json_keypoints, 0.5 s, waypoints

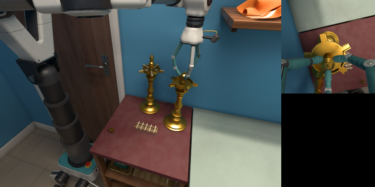R 631 156 313, 0 0 -100, -68 -73 0, 24, tips 0 -19 198, 16 9 199, -16 9 199. Camera 619 -445 638, -24 76 -60, 95 30 -1
{"arm": {"points": [631.4, 155.2, 433.4, 646.2, 172.0, 313.4, 616.0, 139.4, 313.4], "thumb": [0.0, -18.6, 198.2], "index": [16.0, 9.2, 199.1], "middle": [-16.3, 9.4, 198.9]}}

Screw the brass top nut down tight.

{"arm": {"points": [631.2, 155.5, 434.3, 645.9, 159.1, 314.3, 617.1, 152.8, 314.2], "thumb": [0.0, -6.5, 194.0], "index": [-3.2, -1.3, 191.5], "middle": [2.2, -1.2, 191.4]}}
